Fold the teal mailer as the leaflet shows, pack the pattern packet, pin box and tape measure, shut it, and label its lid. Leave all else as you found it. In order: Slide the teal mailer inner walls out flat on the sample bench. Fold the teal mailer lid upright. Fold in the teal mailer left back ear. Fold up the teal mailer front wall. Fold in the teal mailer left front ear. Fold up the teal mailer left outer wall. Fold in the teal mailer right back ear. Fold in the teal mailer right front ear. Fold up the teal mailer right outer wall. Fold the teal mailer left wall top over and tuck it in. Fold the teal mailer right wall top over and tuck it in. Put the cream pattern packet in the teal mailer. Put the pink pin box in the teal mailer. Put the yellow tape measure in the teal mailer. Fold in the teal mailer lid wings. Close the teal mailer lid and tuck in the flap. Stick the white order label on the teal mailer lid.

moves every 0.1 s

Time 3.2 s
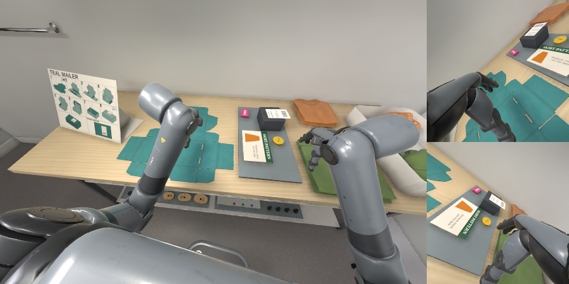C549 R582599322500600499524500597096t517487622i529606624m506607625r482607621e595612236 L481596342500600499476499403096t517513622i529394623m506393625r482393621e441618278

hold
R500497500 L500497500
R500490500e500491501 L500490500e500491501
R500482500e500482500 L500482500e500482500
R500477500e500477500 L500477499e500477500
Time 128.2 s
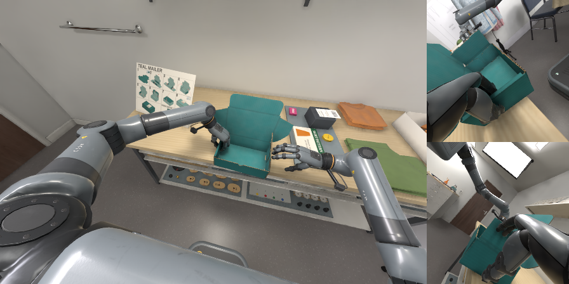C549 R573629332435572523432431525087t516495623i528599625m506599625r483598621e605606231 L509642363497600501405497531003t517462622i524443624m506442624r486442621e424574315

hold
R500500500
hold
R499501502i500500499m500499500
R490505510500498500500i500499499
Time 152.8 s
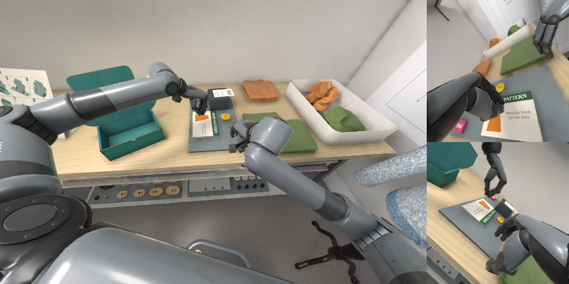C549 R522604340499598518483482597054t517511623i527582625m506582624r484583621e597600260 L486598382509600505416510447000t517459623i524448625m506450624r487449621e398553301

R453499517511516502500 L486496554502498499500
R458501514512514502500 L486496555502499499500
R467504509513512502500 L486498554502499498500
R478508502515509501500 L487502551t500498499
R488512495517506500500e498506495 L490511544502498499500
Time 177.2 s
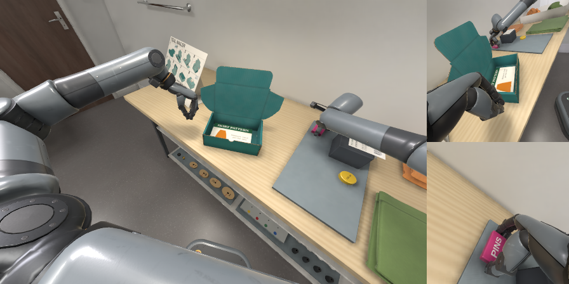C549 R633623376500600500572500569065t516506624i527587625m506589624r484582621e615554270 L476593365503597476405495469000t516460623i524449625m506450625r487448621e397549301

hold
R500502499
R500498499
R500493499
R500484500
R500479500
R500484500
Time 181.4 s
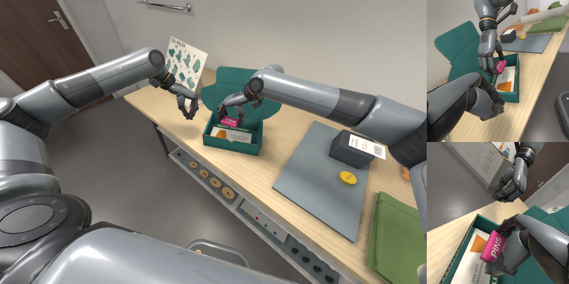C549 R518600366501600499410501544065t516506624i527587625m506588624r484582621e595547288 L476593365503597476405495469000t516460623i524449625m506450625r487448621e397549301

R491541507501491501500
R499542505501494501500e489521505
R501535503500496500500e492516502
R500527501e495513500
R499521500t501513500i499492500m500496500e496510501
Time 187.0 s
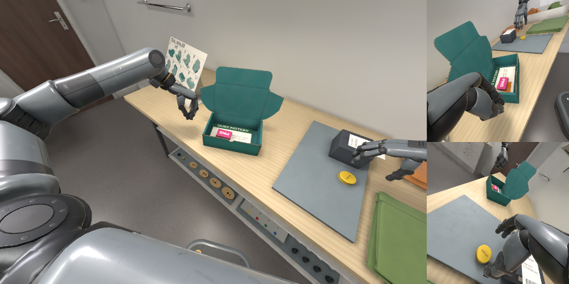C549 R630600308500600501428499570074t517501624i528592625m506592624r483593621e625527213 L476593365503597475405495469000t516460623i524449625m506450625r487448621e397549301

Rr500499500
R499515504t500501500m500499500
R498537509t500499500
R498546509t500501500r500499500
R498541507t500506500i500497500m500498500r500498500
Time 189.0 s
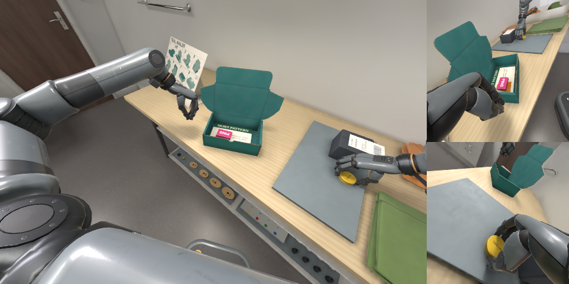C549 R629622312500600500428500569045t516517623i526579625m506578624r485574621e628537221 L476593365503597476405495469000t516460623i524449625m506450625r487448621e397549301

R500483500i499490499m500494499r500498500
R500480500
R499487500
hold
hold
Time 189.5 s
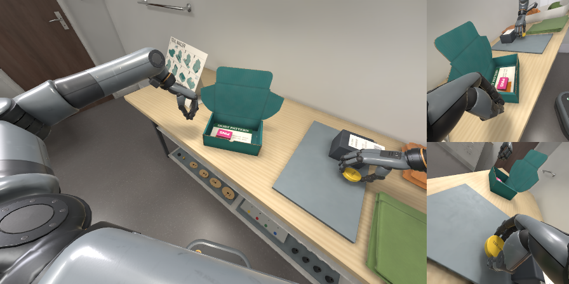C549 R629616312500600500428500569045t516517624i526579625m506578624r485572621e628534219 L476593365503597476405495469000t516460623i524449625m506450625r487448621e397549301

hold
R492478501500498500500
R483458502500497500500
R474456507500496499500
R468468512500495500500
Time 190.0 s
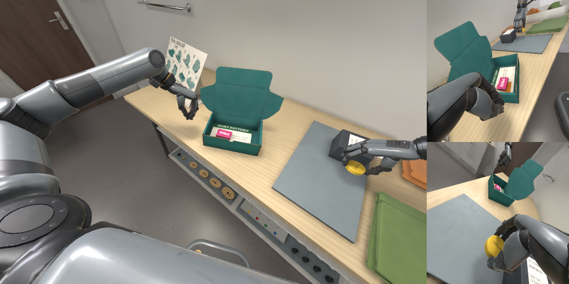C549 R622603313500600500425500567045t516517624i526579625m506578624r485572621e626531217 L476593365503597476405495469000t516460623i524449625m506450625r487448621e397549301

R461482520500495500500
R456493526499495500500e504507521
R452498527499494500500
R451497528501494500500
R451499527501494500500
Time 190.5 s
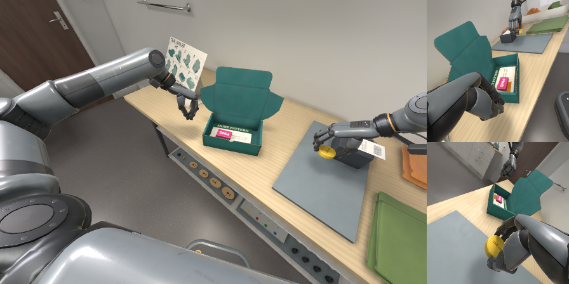C549 R598598326500600499419501558045t516517624i526579625m506578624r485572621e628535228 L476593365503597476405495469000t516460623i524449625m506450625r487448621e397549301

R451498527501494500500
R451499527500494500500e496511539
R451499528500495501500 L499500502499499500500
R451498528501495500500 L493499511496494498500
R452498527501494500500 L488497521492488495500
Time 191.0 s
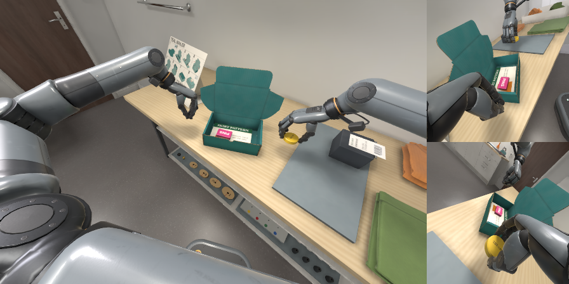C549 R574597340500600499414500551045t516517624i526579625m506578624r485572621e625541249 L476593366503597474405495468000t516460623i524449625m506450625r487448621e397550301

R452498527501494500500 L486497526490485494500
R451499528501495500500e479506543 L486497527490484495500
R451499528501495500500 L487497527490484495500
R453500527501494500500 L489498528490484494500
R458506524500494501500 L493499529491484494500
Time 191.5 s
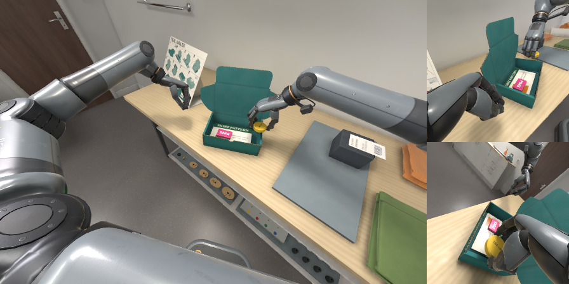C549 R546597356500600500408500540045t516517624i526579625m506578624r485572621e613546272 L469591381525588459419496441000t516460623i524449625m506450625r487448621e402552306

R466515521500496501500 L497500530491484495500
R480530515501497500500e481512519 L501500530491484495500
R492542510501498500500 L505500531492484494500
R499542506501498500500 L510500532494484494500e521500514
R501536503 L516501533495483494500
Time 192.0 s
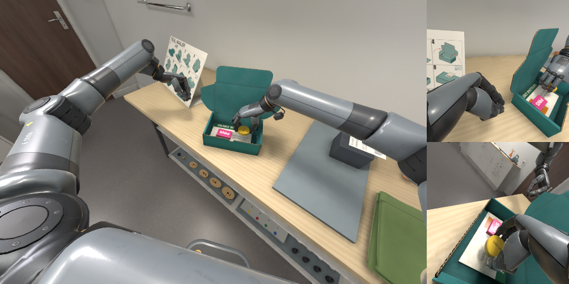C549 R535611363500600499406501535045t516517624i526579625m506578624r485572621e603554282 L470590396544578456437492423000t516460623i524449625m506450625r487448621e412554313

R501528501 L522501534496482494500
R501522499 L524501532497483494500
R500517499 L517500521498489496500
R500513499 L508500508500495499500
R501513499500500500500
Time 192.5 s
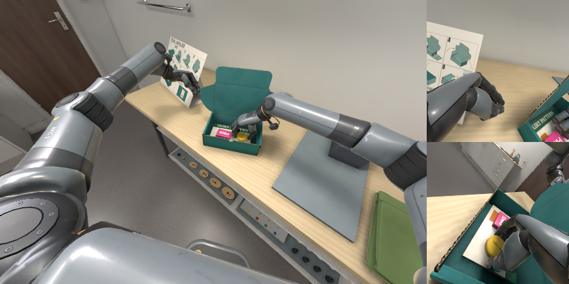C549 R535622364500600501406500534044t516517624i526578625m506578624r485572621e602559283 L480590411562570464458491410000t516460623i524449625m506450625r487448621e422556319

hold
hold
L501502503
hold
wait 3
L500502503
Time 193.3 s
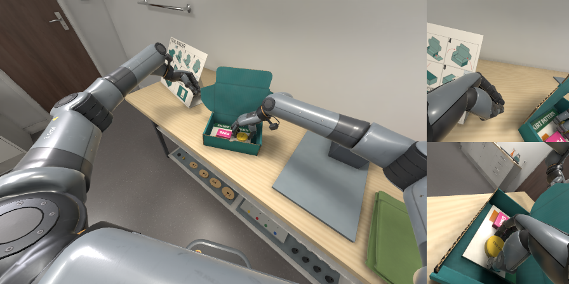C549 R536622365500600501406500534045t516516624i526578625m506577624r485572621e602559283 L480590411562571465458492410000t516460623i524449625m506450625r487448621e422556319

L500503504
hold
hold
hold
L518506494
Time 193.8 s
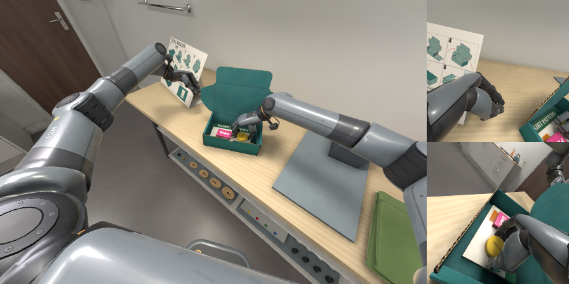C549 R536622365500600501406500534045t516516624i526578624m506577624r485572621e602559283 L480591411562571465458492410000t516460623i524449625m506450625r487448621e422556319

L534510484500500499500
L529509476502500498500
L512504473505500498500e466501481
L503502471507500496500e463497477
L501503470509500495500
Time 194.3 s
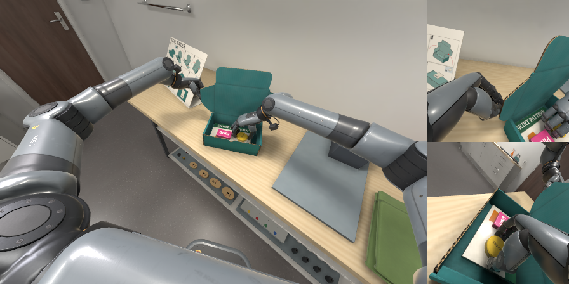C549 R536622365500600501406500534045t516516624i526578624m506577624r485572621e602559283 L491593399564571470458500409000t516460623i524449625m506450625r487448621e408558311

L504504471511500494500
L509504472512501494500t501497499
L516503475513501493500t502492498i500506498m500502499
L523501480514501493500t503487495i499509496m500504497
L529499487514501492500t502489496i499508497m500503498
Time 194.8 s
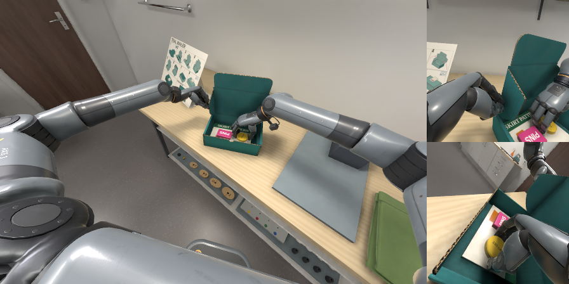C549 R536622364500600500406500534045t516515624i526577624m506576624r485572621e602559283 L496594385572569488460526412000t516458623i524449625m506450624r487448621e397558300

L530499493514501493500t501497499i500502499m500501500
L527499500512500494500t501499499i500501500
L522500503510500495500e508506507
L514501504506501497500m500499500e506505505
Lm500499500
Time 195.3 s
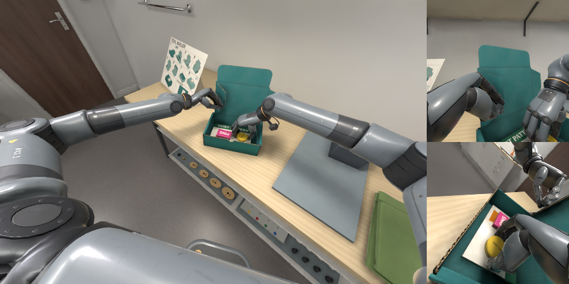C549 R536622365500600501406500534045t516516624i526577624m506577624r485572621e602559283 L507593384578563500463547420000t516460623i524449625m506451624r487449621e399562302

L502501503500500499500
hold
hold
R502508499t502520496i499490499m500495499 L490498493497502508500
R502504499t502519497i499491499 L481495483495504515500
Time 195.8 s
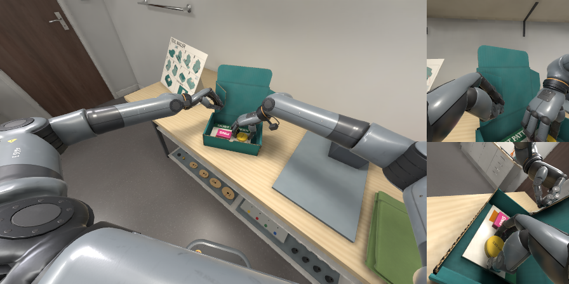C549 R535622364500600500406500534044t516516624i526578625m506577624r485572621e602559283 L506593382576565499460544420000t516460623i524449625m506451624r487449621e397559301

R502503499t500506500i500497500m500498500 L482494478496506518500
R501500499t500499500i500500499m500501500 L489498476498508518500
R501483497t500498500i500501500r500502500 L494499476500508518500
R500464496t500498500i500502500m500502500r500503500 L496500477501508517500
R500451496500501500500t500498500i500502500m500502500r500504500e507475497 L498499484501506511500
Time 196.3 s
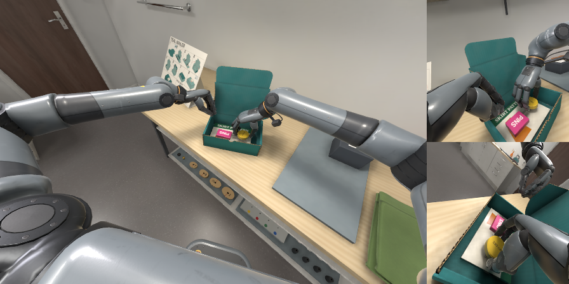C549 R535615363500600500406500534049t516514624i527580625m506579624r485574621e604556281 L499592369551586489439526425000t516460623i524449625m506450624r487449621e393547296

R500450496500502500500t501502500i500497500m500497500r500498500e507474496
R501460497500507501500t501502500i500495500m500495500 L503502499500502503500t501499500i500499500m500498500r500498500
R503473498499513502500t501501500 L507505500501504505500t500502500i501494500m500495500r500495500
R505482498499517502500i500495500m500495500 L513508498503508509500t501504501i501491501m500493501
R505485498499519503500t500501500i500499500m500499500 L517511496505511512500i501495500m500493501r499494500
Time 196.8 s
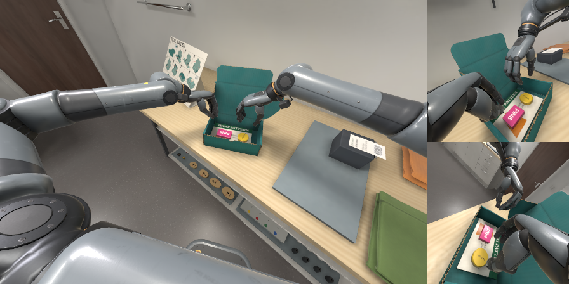C549 R537595361498600500413498550043t517515624i526575625m506574624r485572621e609545277 L501593367540591488431521431000t516462623i524444625m506446624r487445621e396547299

R505486498500519503500t501517497i499492499m500496499 L519512495506512514500m500496500r500495500
R505486498500519503500t500503500i500498500m500499500 L519513495505512514500i500500499r500496500
R505486497500519503500t500501500i500500501 L520513495505512514500
R505486498500519502500t501512498i499493499m500496499e507487489 L519513496506513514500r500498501
R505486498500519502500t500501500i500501500m500500501e506487490 L516518498506513513500
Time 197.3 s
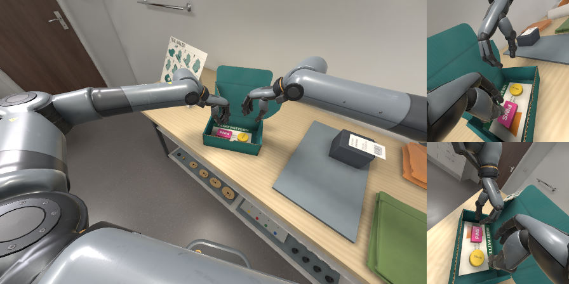C549 R539587360493600501436494577031t517523623i526570625m506571624r485572621e613540271 L510600365512599491413506450006t517464624i525442624m506442624r486440621e407550310

R504486498499519503500i500501500m500501501 L513525500506513510500r500501500
R504486497499519503500m500502501 L509533502507513506500
R505486497500519502500 L504537504506512504500r500502500e510513505
R504485498500519503500 L501532503503507502500r500501500e507511503
R504485498500520503500 L500522501e503507501
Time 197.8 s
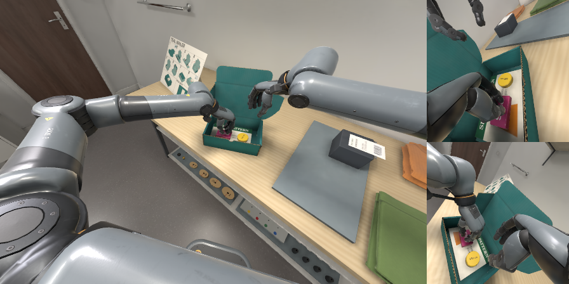C549 R541581359489599504464493593032t517522623i526571625m506572625r485572621e616536266 L514616366500600499405499469006t517464624i525442624m506442624r486441621e415556314

R505485497500520502500 L500512500
R505487498499519502500 L499511499500500500500
R505487501499519503500 Lt500501500
R505487501499519503500
R505485501500518502500 Lt500501500
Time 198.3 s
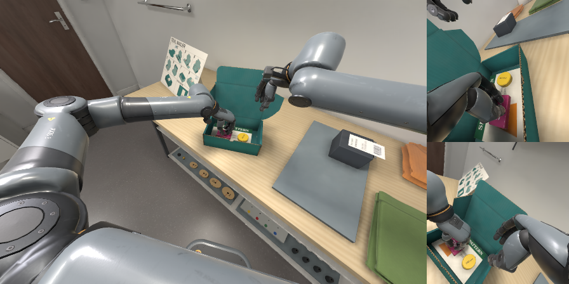C549 R544572358486599508504492600033t517522623i526571625m506572625r485572621e616533266 L515617367500600501404500471006t517464623i525442624m506442624r486441621e415556315

R504483503500516502500e495489503 L499511500t500501500
R502477510500513502500
R501470517499509501500
R500464525499505500500
R500461532500502500500 Lt500498500i500501500
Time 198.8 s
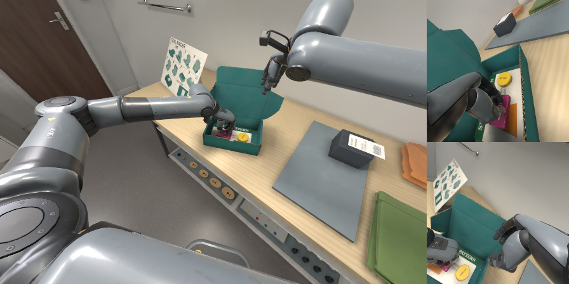C549 R545557364485598511525493597033t517522623i526571625m506572625r485572621e610527271 L515617367500600501404500470006t517465623i524442624m506442624r486441621e415556316

R498471541501500500500 Lt501493498i500503499m500502499
R497485545502500499500e475495523 Lt501489497i500505498m500503499
R498497538503500499500
R499502526
R501504513 Lt500507502i500496502m500497501
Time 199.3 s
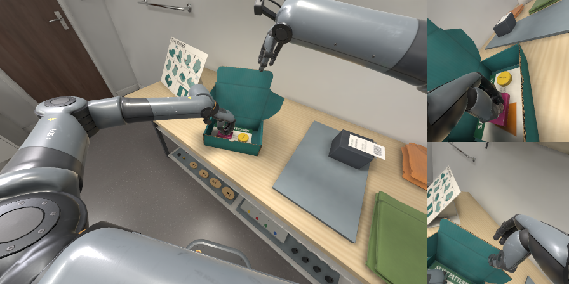C549 R544548381486598513525491596033t517522623i526571625m506572625r485572621e600525281 L515618367500600501404500470000t517458621i524446623m506445623r486441621e415556315

Lt500509503i500495503m500497502
Lt500510503
Lt500510503i501493502m500497501
Lt500510503m500497501
Lt500511503i501492502m500497501
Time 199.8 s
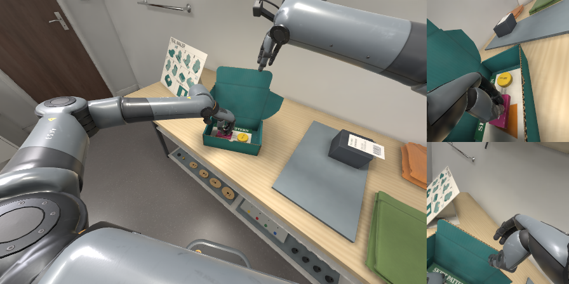C549 R544549383486598514525490596033t517522623i526571625m506572625r485572621e599525282 L515617367500600501404501471002t517461622i524444624m506442624r486441621e415556315

R500501503 Lt500511503i501493502
R500502504 Lt500511503
Lt500512503i501494502
hold
Lt500513502
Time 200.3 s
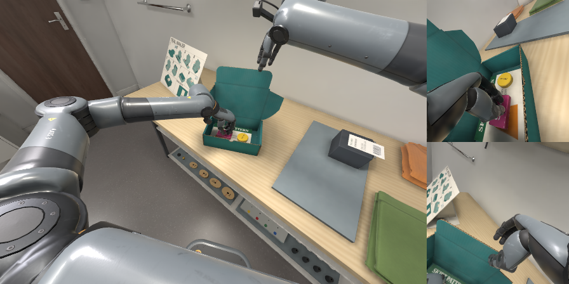C549 R544549384486598514525490596033t517522623i526571625m506572625r485572621e598526282 L515617367501600501404501471006t517463624i525441625m506440625r486441621e415556315

Lm500501500
Lt500512502
R499505502t500504501i500496500m500496500r500496500
R498512502501500500500t500508499i500495499m500497499
R497518502502500499500t500501500i500499500m500498500r500498500
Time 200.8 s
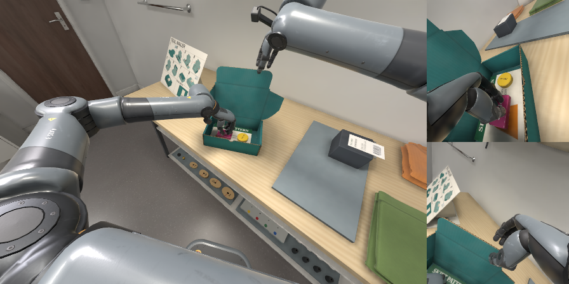C549 R543552384486598515525489596024t517527623i525568624m506569624r485569621e599527282 L515617367501600501404501471008t517466624i525441625m506441625r486441621e415556315

R498520502t500504500i500496500m500495500r500495500 L496512499t499509502
R497520502501500500500r500495500
R497519502502499500500i500495500m500495500r500495500 Lt499508502
R498516501504500499500t500504500i500495500m500494500r500495500 Li500497500
R498510499507500498500t500504500i500495500m500495500r500495500 L497512499t498508502
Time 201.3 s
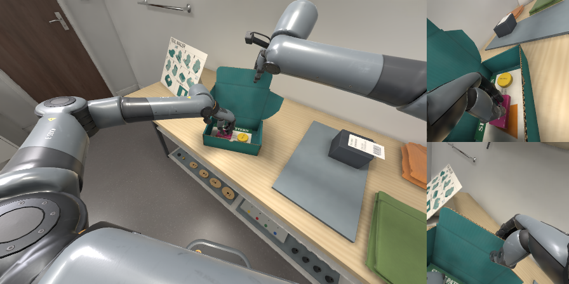C549 R542561384487597521525483595015t517530624i525562625m506561625r486562621e601531282 L515617367500600501404501471009t517465624i525439625m506441625r486441621e415556315

R499506497510500496500t500504500i500495500m500494500r500495500e509503493 Li500498500
R499504495513501494500t500504500i500495500m500494500r500494500e509501492 Li500500499
R497503494516501494500t500504500i500495500m500494500r500495500 Lt499508501i500503499
R496504493517501493500t500504500i500495500m500494499r501494500 Lt499507501i500503500
R496505491517501492500t500504500i499495500
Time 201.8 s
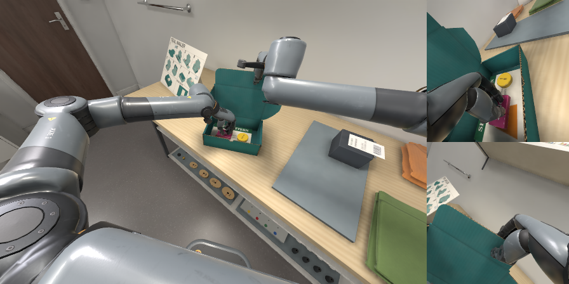C549 R541562381497590544523458588002t517536624i524556625m506554625r487555621e606534279 L515617367500600501404500471008t517466624i525440625m506441625r486441621e415556316

R496507490517502492500t500502500m500499500r500496500
R495510489516503492500t500501499i500499499r500499500 Li500501500
R494515489514504491500t500500499i500501499m500501500r500501500 Lt499506501
R493520489510504492500t500501500i500500499m500499500
R491521490506503495500t500500501i500501500m500501500r500501499e494508507 Lt500506501
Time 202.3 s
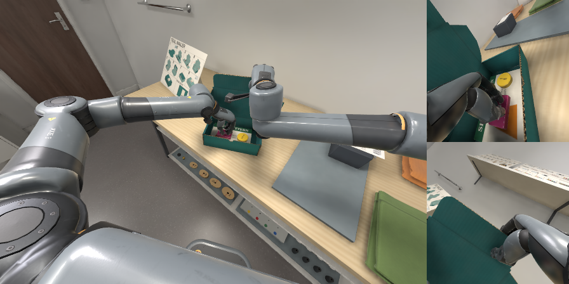C549 R538566374514573567518432571003t517535624i524556625m506554625r487554622e606541279 L515617367500600501404500471008t516466624i525442625m506441625r486441621e415556316

R490520490502502497500t500499500i500501500r500501499
R491521490500502498500t500499500i500502500m500502500r500502500 Lt500505501
R492522491t500497499i500503500m500504500r500504500
R495523491499501499500t500491500i501510500m500510499r499508499
R497525493t500486500i502517499m500517499r499515499 Lt500504501i500500499
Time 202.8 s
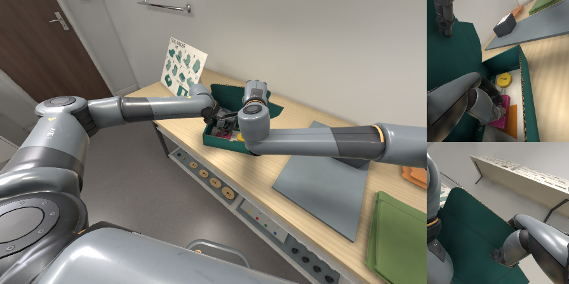C549 R534576367517572568518430569017t517529624i525564625m506562625r486562621e604545282 L515617367500600501404500471008t516466624i525442625m506441625r486441621e415556316

R499526498t500483500i502522498m500522498r498519499
R501526504t500482500i502525497m500520499r498523498e498509504 Lt501504501
R503526509t500483500i502524497m500515500r498525497e496508504
R504525511t500490500i502518498m500507501r498520497e496508504
R503519510t500496500m500502501r499512498 Li500500501
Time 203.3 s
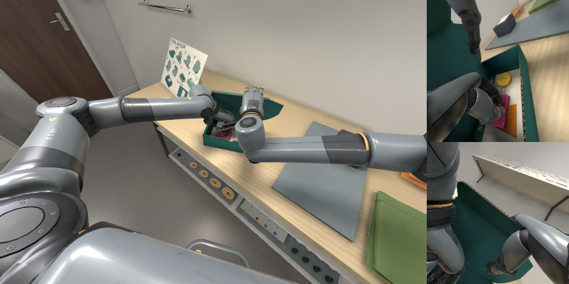C549 R534584368517570569518429568073t517506624i528599621m506593625r483598618e603549283 L515618367500600501404500471007t516465623i525442624m506442625r486441621e415556316

Ri500502501m500496500r500503499
Ri500497502m500492500r500498501 Lm500501499
Ri499493502m500491499r500496502
Ri499491502m500489499r501494502
Ri499490502m500489499r501493502 Lt501504501
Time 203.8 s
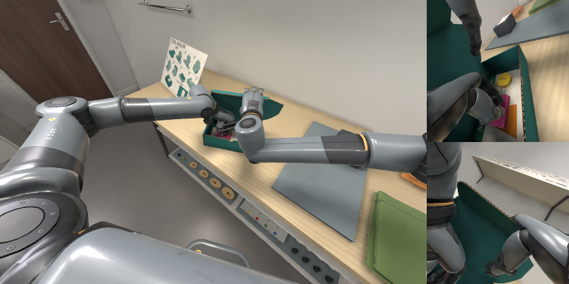C549 R534584369517570569518429568072t517506624i528597623m506593625r483597619e603550283 L515618367500600501404501471006t516465623i524442625m506443624r486441621e415556316

Ri499489502m500488499r501493502 Lm500499501
Ri499488502m500488499r501494501 Lt502504502i500499500
R503513506i499488502r501493501
Ri499488501m500489499r501493501
Ri499489500r501493501 Lt502504501
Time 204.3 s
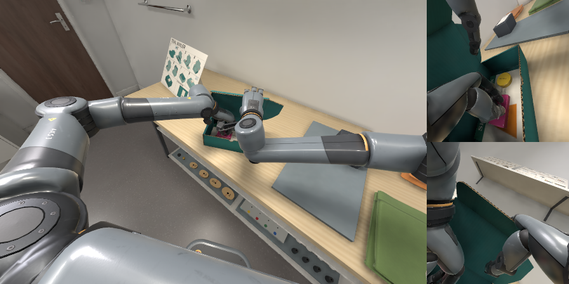C549 R534583369517569570518428567066t517506624i528590625m506587625r484590621e603550284 L515617368500600501404500471006t517464624i525441625m506442625r486441621e415556316

Ri499489500m500491498r501493500
Rt500499500i499493501m500493499r500497500
R505505510494499502500t500500499i500497501m500497500r500499500
R509492515492497505500t500505500i500495501 Lt502505501i500501500m500500499
R511480518492496506500t501513500i499491500m500496499r500498500
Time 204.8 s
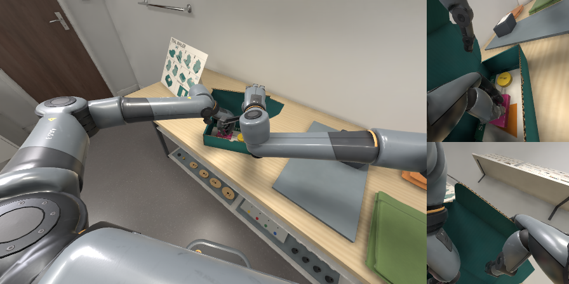C549 R535581370513573567518432571062t517507624i527587625m506585625r484588621e605548282 L515617367500600501404500471006t517464624i525442625m506442625r486441621e415556316

R513473517493495507500t501521499i499487499m500494499r500497500e512480487
R512472515492495509500t502526495i499484497m500491498r500496500e511479487 Lt500505501
R511474515491495511500t499497500i500499500m500499500r500499500e509483488 Lm500500501
R512478515489495512500t499491501i500503501m500498501r501492500 Lt500504501i500499500
R513481515488495513500t499489502i500503501m500498501r501491500
